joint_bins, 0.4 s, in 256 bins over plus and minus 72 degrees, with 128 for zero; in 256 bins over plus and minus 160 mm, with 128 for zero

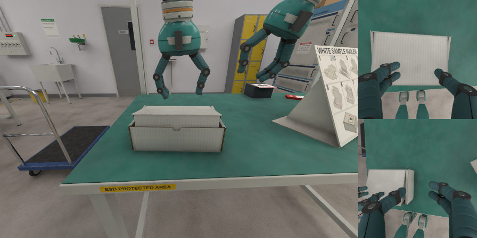R joints 90 69 -64 94 -85 70 -46, 574 -201 200, 27 29 -92, 6 -96 -28, 46, tips 0 -32 145, 12 31 147, -12 31 147. L joints 104 34 -77 83 -94 80 -21, 542 -9 156, 18 -7 -98, -3 -100 6, 70, tips 0 44 146, 12 -43 147, -12 -43 147. Torso joints 460. Base. Head 0 26. Camera 199 0 238, 90 0 -44, 0 -100 0

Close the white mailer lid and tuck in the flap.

128 128 128 128 128 128 128 92 128 128 128 128 128 128 128 128 128 124 128 127 131 129 126 129 143 128 128 128 128 128 128 128 128 128 128 128 128 128 128 128
